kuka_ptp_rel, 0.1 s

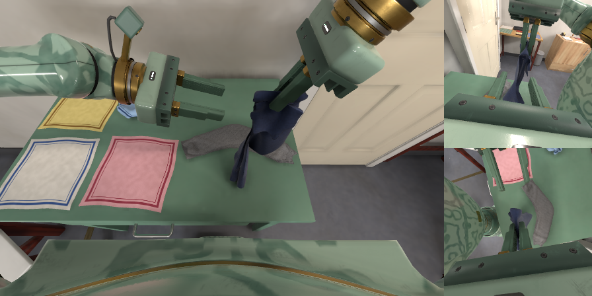R joints 120 49 -85 129 -90 86 -30, 362 -91 1102, 2 41 -91, 100 -4 0, 7. L joints 106 55 -100 133 137 -19 134, 375 10 1085, 1 -95 -30, -100 1 -8, 46. Torso joints 285. Base. Head 0 60. Camera 154 1 1303, 50 0 -87, 0 -100 0

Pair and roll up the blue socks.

R: GRIP(7.1)
L: PTP_REL {A1 0.81, A2 -2.34, A3 -1.38, A4 -0.36, A5 -0.88, A6 2.01, A7 1.27}
L: GRIP(49.9)
